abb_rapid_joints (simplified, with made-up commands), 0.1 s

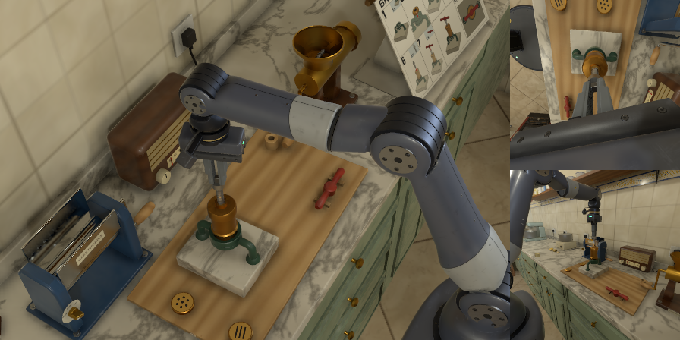R joints -10 36 52 0 92 -104, 582 93 283, 0 1 -100, 91 41 0, 9. Torso joints 541. Base. Camera 15 715 1296, 39 -51 -77, -83 -56 -5
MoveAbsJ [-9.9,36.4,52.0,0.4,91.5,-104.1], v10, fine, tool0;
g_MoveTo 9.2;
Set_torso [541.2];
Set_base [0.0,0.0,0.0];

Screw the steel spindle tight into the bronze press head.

MoveAbsJ [-10.0,36.4,51.9,0.4,91.6,-102.0], v10, fine, tool0;
g_MoveTo 0.0;
Set_base [0.1,0.0,0.0];
